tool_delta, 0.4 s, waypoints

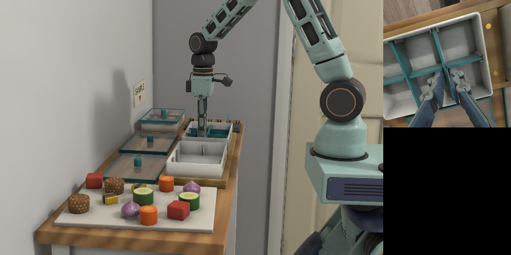R 38 400 1565, 0 100 -1, -14 -1 -99, 13. Base. Camera 459, 0 24 97, 100 -1 0

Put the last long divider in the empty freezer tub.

R498491460500500507500
